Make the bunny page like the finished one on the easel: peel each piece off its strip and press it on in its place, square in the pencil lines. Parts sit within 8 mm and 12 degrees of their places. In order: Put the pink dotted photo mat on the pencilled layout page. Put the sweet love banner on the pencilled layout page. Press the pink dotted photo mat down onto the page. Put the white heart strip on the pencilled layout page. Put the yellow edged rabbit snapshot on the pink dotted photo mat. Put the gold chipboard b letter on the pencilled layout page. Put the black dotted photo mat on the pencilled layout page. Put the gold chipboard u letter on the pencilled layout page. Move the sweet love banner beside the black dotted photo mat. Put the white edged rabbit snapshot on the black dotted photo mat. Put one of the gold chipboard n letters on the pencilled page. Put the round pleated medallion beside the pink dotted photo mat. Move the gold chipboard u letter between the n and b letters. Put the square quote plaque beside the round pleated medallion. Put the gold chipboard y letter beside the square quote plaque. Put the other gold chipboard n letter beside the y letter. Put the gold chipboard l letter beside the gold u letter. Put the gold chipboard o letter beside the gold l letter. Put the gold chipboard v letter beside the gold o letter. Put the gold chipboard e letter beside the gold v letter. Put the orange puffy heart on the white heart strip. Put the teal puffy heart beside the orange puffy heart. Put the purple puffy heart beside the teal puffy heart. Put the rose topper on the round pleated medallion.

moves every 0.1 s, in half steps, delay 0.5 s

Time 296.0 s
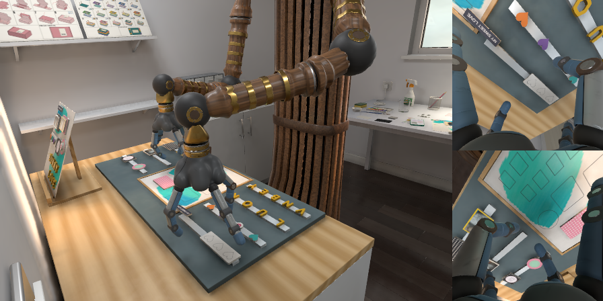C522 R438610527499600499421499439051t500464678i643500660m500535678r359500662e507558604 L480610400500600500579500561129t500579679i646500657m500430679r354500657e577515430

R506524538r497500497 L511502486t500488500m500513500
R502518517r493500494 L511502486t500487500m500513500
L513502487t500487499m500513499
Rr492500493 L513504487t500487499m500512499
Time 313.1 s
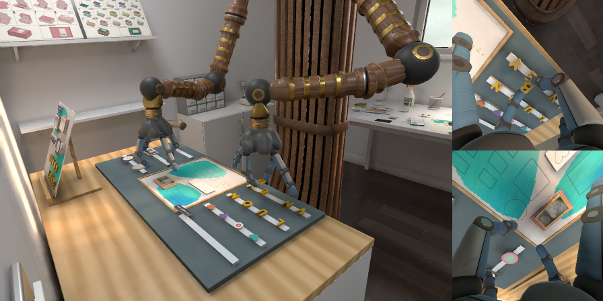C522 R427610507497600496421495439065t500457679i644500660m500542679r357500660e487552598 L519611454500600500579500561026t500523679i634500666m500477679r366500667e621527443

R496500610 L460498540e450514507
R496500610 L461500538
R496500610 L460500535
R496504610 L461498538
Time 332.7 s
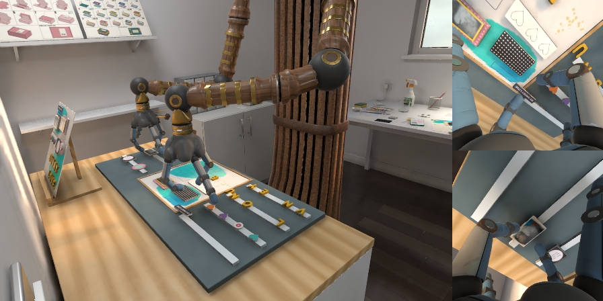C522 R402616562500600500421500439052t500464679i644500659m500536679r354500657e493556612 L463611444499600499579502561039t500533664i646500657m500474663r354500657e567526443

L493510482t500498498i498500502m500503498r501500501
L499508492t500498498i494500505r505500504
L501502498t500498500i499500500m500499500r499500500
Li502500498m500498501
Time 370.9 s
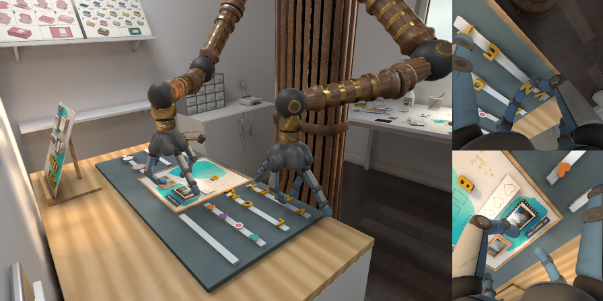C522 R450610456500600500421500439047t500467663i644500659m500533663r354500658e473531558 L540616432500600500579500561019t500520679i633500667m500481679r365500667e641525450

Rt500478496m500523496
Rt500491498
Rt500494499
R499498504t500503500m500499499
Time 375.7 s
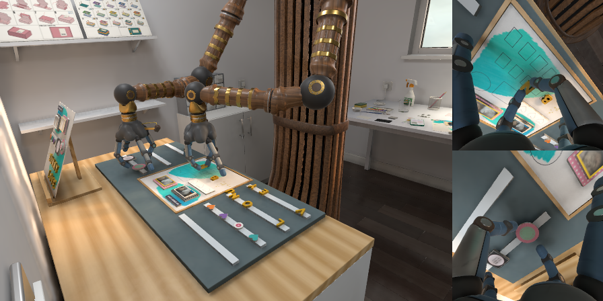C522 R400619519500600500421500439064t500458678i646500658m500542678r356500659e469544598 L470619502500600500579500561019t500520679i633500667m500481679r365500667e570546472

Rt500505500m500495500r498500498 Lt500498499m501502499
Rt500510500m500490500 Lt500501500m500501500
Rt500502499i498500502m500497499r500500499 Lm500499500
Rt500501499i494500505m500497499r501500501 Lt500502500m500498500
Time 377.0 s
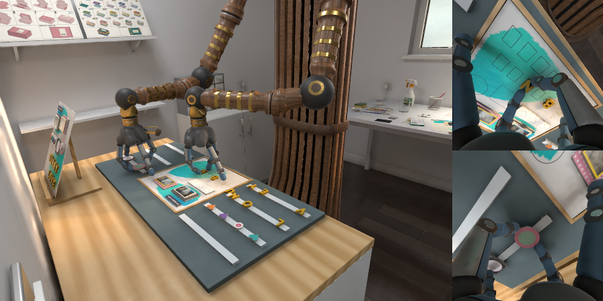C522 R400621519500600500421500439052t500463679i637500665m500535679r360500663e469544598 L470621502500600500579500561033t500527679i638500664m500473679r362500664e570546473

R503478500 L479486481490502513500t500498500i503500497m501500500r496500496
R503478500 L474496478491500511500t500499500m500502500r497500497e489490484
R503482500r501500500 L484504485i503500498m500502500r498500498
R502488501 L493508492t500499501i505500495m500499501r495500495
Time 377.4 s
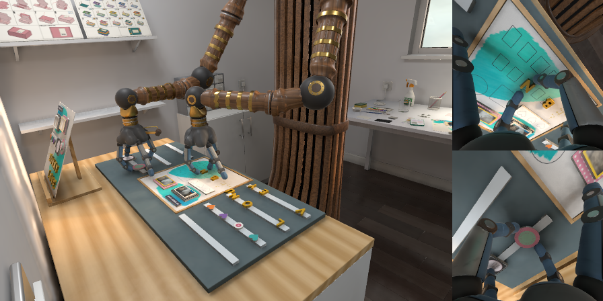C522 R400621519500600500421500439052t500463679i634500667m500535679r363500665e469544598 L470620502499600499579501561037t500530679i643500660m500473679r358500661e571547472

Rr503500502 L500510497r495500496
L502508501r492500493
Lr495500496
R503498500 Lm500499500r497500497
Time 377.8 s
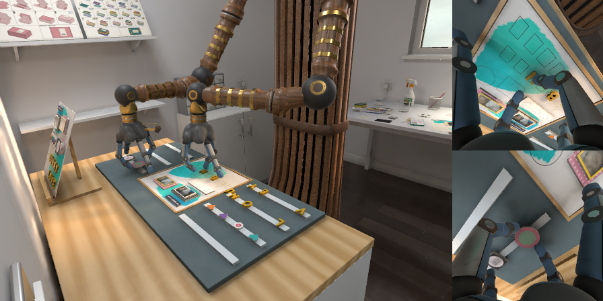C522 R400617519500600500421500439052t500464679i634500667m500536679r363500665e469544598 L465618498492600494579510561032t500528678i641500662m500475678r360500662e570546470

L501506498t500502501
hold
L500498500t500503501
L500486500
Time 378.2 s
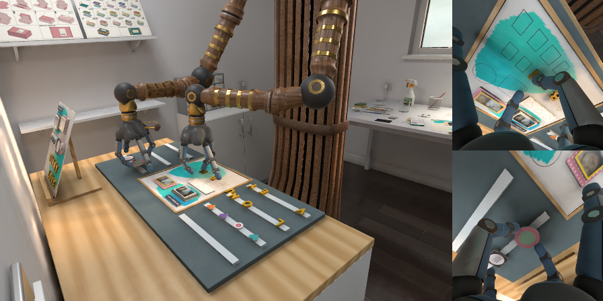C522 R400616519500600500421500439052t500464679i634500667m500536679r365500666e469544598 L465619498493600494579509561031t500525678i645500658m500474679r355500658e569545471

L503474500502500497500
L503466500510500487500t500499500
L500466500511500486500t500499500
L500466500
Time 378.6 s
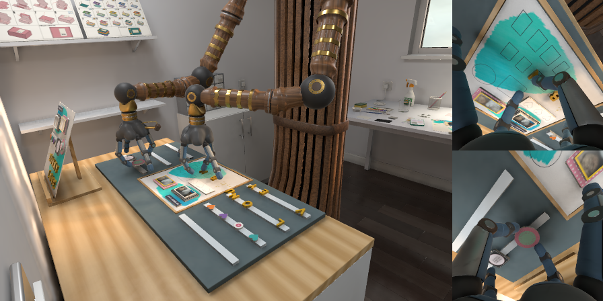C522 R400616519500600500421500439052t500464679i634500667m500536679r366500667e469544598 L465619498493600494579509561033t500526679i646500657m500473679r354500658e569545471

L503474500
L504486501
hold
hold
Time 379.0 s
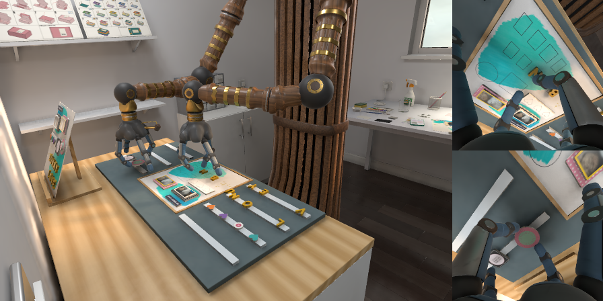C522 R400616519500600500421500439052t500464679i634500667m500536679r366500667e469544598 L465614498498600498579502561034t500527679i646500657m500473679r354500658e565543469

hold
Lt500504501m500496501
Lt500518505m500479506
Lt500553507m500454507
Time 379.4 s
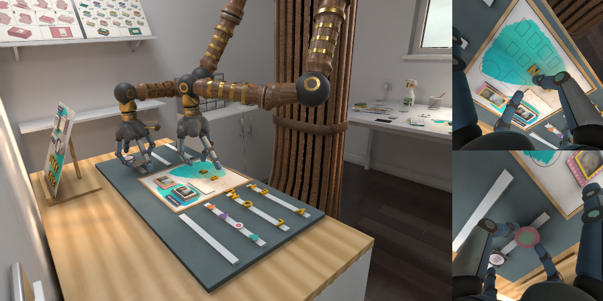C522 R400616519500600500421500439052t500464679i634500667m500536679r366500667e469544598 L465609498500600500579500561034t500527679i646500657m500473679r354500658e565543468

Lt500565502m500433501
Lt500558495m500442496
Lt500527495m500463494
Lt500515495m500480494
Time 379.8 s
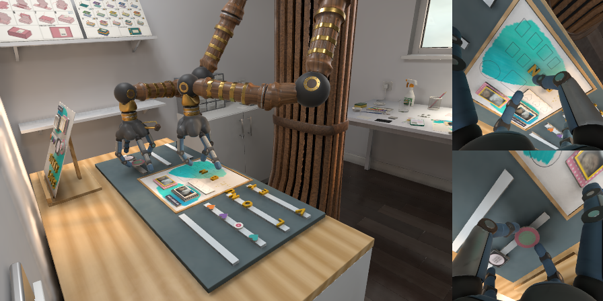C522 R400616519500600500421500439052t500464679i634500667m500536679r366500667e469544598 L465610498500600500579500561057t500539683i646500657m500461683r354500658e565543468

Lt500504498
Lt500505498m500495498
R503494500 L506500495t500488499m500503499
R506484499 L514500485t500484499m500510500
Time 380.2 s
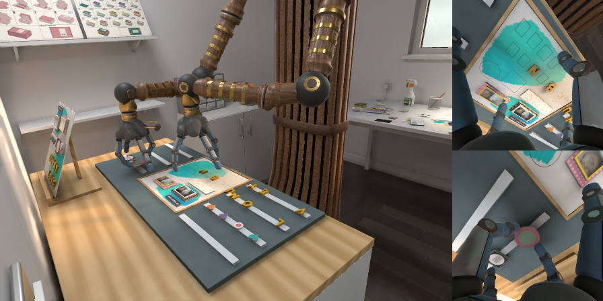C522 R400616519500600500421500439052t500464679i634500667m500536679r366500667e469544598 L465609498500600500579500561186t500603682i646500657m500397682r354500658e565543468

R510480497 L521498476t500488499m500512500e518498486
R518484496500502500500 L526498472t500495500m500511500
R525490494 L526498472t500498500m500511500
R528494493 L525498474t500497500m500511500
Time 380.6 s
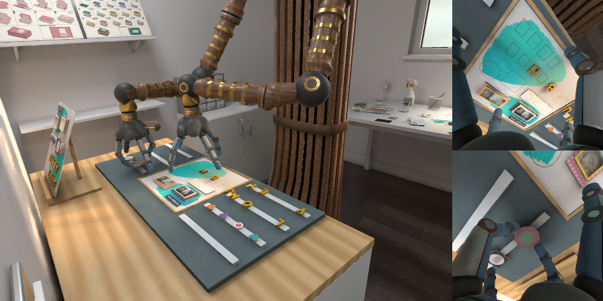C522 R400616519500600500421500439052t500464679i634500667m500536679r366500667e469544598 L465610498500600500579500561193t500605680i646500657m500392679r354500658e565543468

R527496491 L523498473t500495500m500511500
R526496492 L523500473t500493500m500511500
R526496492 L525500474t500493500m500511500
R528496493 L525498474t500493500m500511500
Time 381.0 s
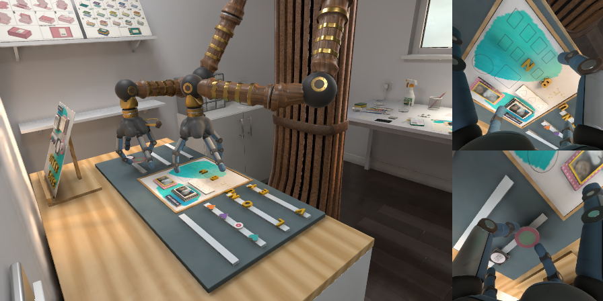C522 R404612517500600500420500439052t500464679i634500667m500536679r366500667e470545598 L470609492500600500579500561163t500591679i646500657m500408679r354500658e571544466

R528498493 L525498474t500493500m500511500e519496485
R526498492 L525500474501500498500t500493500m500512500
R526498492 L525500474t500493500m500512500
R526498492 L523498473500500500500t500492500m500512500
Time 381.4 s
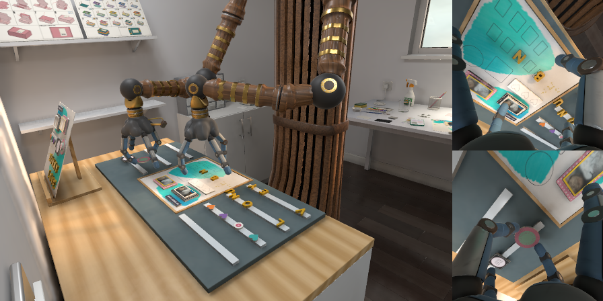C522 R409612516500600500421500439052t500464679i634500667m500536679r366500667e473547598 L474610486500600500579500561144t500584679i646500657m500420679r354500658e577545465

R528498493 L523498473t500492500m500512500
R528498493 L523498473t500489500m500512500
R528498493 L524500475t500488500m500513500
R526500492 L524500475t500488500m500513496
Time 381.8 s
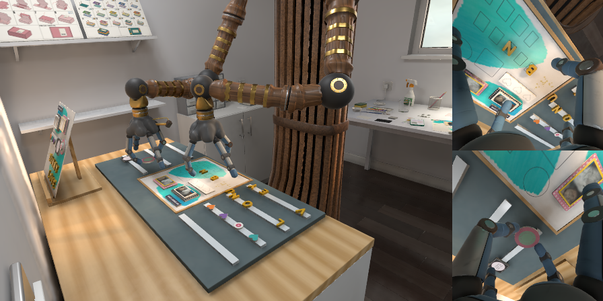C522 R414612514500600500421500439052t500464679i634500667m500536679r366500667e476548598 L479610480500600500579500561121t500575679i646500657m500434679r354500658e582544463

R526500492 L525500474t500488499m500513490
R526500495e500500500 L525502474t500487500m500511488
R526498495 L522502474t500488496m500512488
R525498494 L522504474t500488492m500511493e517492485
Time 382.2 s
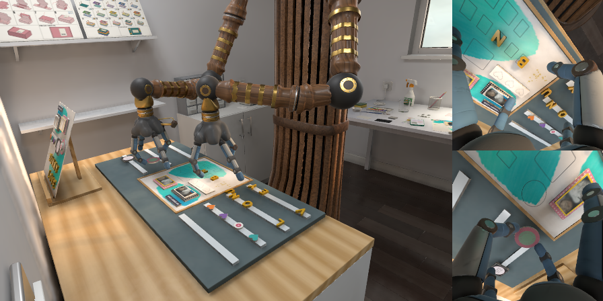C522 R421612512500600500421500439052t500464679i634500667m500536679r366500667e480550598 L485610474500600500579500561090t500561679i646500657m500451679r354500658e588544462

R526500492 L523506477t500489487m500510496
R525500494 L524506475t500488488m500503499
R525502494 L523508477t500489492m500503499
R526502495 L520514477t500492497
